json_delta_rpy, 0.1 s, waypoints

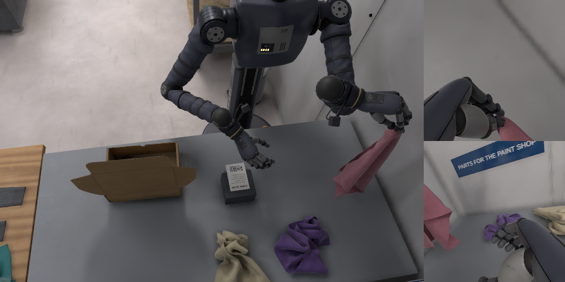R 479 -72 191, 11 82 -57, 99 -6 9, 57, tips 15 10 124, 21 83 125, 4 83 125, -13 83 122, -27 86 109. L 591 215 490, 37 66 -66, -33 -57 -75, 0, tips 16 -40 125, 23 -52 126, 4 -49 125, -12 -47 122, -27 -49 109. Base. Camera 956 -385 1196, -48 10 -87, 15 99 3

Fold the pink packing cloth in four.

{"right": {"position": {"x": 0.6, "y": -1.1, "z": 0.6}, "rotation": {"roll": -0.1, "pitch": -0.2, "yaw": 0.0}, "grip": 0.59, "thumb": {"thumb_x": 0.0, "thumb_y": 0.7, "thumb_z": -0.1}, "index": {"index_x": 0.0, "index_y": 0.2, "index_z": 0.0}, "middle": {"middle_x": 0.0, "middle_y": 0.2, "middle_z": 0.0}, "ring": {"ring_x": 0.0, "ring_y": 0.2, "ring_z": 0.0}, "little": {"little_x": -0.5, "little_y": -0.7, "little_z": -0.2}}, "left": {"position": {"x": 2.0, "y": -0.3, "z": 6.0}, "rotation": {"roll": 0.7, "pitch": -0.8, "yaw": 8.2}, "grip": 0.01, "thumb": {"thumb_x": 3.8, "thumb_y": -36.4, "thumb_z": -18.8}, "index": {"index_x": -4.4, "index_y": 22.0, "index_z": -10.4}, "middle": {"middle_x": 0.9, "middle_y": 7.7, "middle_z": -4.2}, "ring": {"ring_x": 0.0, "ring_y": -0.8, "ring_z": 0.0}, "little": {"little_x": 0.3, "little_y": -0.2, "little_z": -0.1}}, "base": {"forward": -0.1, "left": 0.0, "turn_left": 0.0}}
